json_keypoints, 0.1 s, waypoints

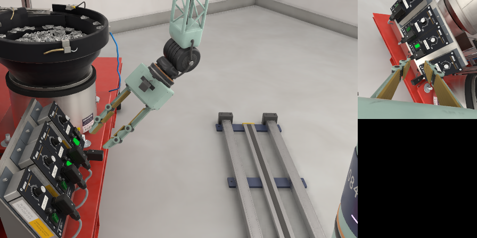R 626 -617 434, 68 23 -70, 68 -56 48, 52. Base. Camera 477 590 1179, -6 -87 -49, -100 4 4
{"arm": {"points": [544.3, -644.1, 517.5, 601.7, -596.6, 416.9, 650.2, -636.7, 451.1]}, "base": [0.0, 0.0, 0.000]}

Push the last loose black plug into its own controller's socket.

{"arm": {"points": [549.6, -667.6, 525.0, 591.0, -630.0, 412.9, 649.0, -645.1, 452.2]}, "base": [0.0, -0.1, 0.001]}
